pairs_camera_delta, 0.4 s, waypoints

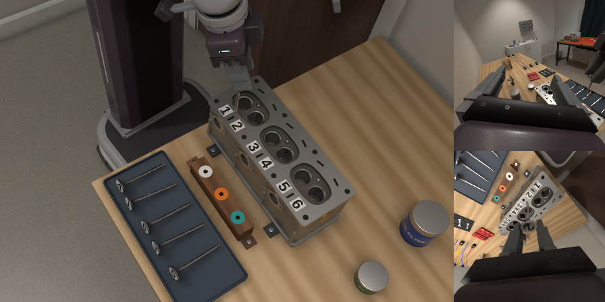R 25 -121 822, 22 51 83, 9 -86 50, 31. L 221 -243 815, 7 90 -42, -96 17 20, 94. Camera 927, 7 -49 -87

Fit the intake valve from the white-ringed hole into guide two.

R: position x=+39 y=+6 z=+66 rotation rx=+0.0 ry=-0.3 rz=+0.2 grip=-31 | L: position x=+0 y=+0 z=+0
